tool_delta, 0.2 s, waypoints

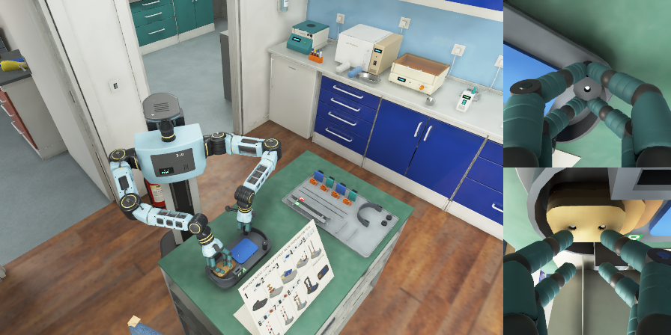R -126 1235 743, 44 81 -39, 67 0 74, 24, tips 18 -20 131, 19 20 131, -19 20 131, -19 -20 131. L -35 1233 948, 0 100 0, 23 0 97, 0, tips 19 7 130, 19 -8 130, -19 -8 130, -19 7 130. Base. Camera 1314, 0 67 74, 100 1 0

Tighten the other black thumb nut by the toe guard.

R503499505500500500502t501499501i500500501m500500500r500500500 L500500499500500501518t499511501i500489500m500490501r500511501 B500500500
